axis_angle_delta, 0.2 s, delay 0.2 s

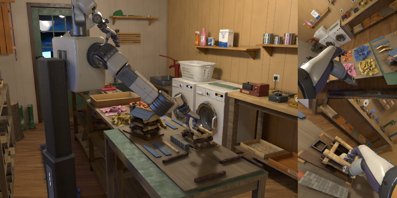R 636 -271 110, 1 0 -100, 97 -26 1, 13, tips 15 32 124, 24 60 125, 6 60 125, -10 42 56, -22 41 51. L 480 380 611, 0 0 -100, -100 0 0, 96, tips 15 12 123, 21 -106 124, 4 -106 125, -13 -107 122, -28 -104 102. Base. Camera -593 -1330 685, 62 75 -23, 77 -64 0

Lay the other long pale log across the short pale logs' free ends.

right position: 0.0 0.0 -0.9; rotation: 0.27 -0.96 0.07 0.7; gripper: 0.0; thumb: 0.2 1.3 -0.4; index: -0.1 -0.7 -0.2; middle: -0.1 -0.7 -0.3; ring: 0.0 0.0 0.0; little: 0.1 -0.1 0.1
left position: 0.0 0.0 0.0
base: 0.0 0.0 0.0
